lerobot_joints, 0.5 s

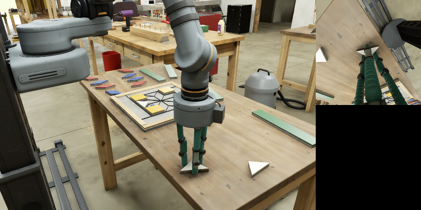R joints -9 84 61 95 -7 28 3, 316 -359 22, 0 0 -100, -100 -8 0, 32. Torso joints 881. Base. Camera -17 -776 451, 44 79 -43, 86 -50 -4
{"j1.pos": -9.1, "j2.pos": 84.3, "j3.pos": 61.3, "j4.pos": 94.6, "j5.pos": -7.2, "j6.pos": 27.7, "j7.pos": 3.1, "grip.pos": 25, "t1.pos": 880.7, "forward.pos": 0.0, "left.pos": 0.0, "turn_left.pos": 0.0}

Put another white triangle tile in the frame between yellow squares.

{"j1.pos": -13.6, "j2.pos": 85.5, "j3.pos": 52.8, "j4.pos": 101.3, "j5.pos": -8.0, "j6.pos": 30.1, "j7.pos": 2.9, "grip.pos": 22, "t1.pos": 880.6, "forward.pos": 0.0, "left.pos": 0.0, "turn_left.pos": 0.0}
